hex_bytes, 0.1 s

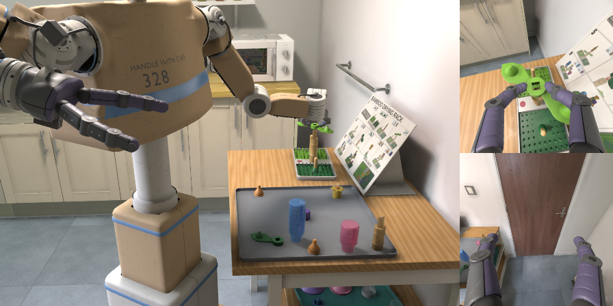R -109 155 481, 95 29 -7, -7 -1 -100, 126, tips 0 -74 146, 0 74 147. L 330 529 1559, 16 66 73, 98 0 -21, 26, tips 0 21 145, 0 -22 146. Base. Camera 713, -1 38 92, 100 2 0

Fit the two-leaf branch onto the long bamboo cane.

8008008008008008000008008008008008008007D480C82580C8017F5E8C800800800800800800800800800
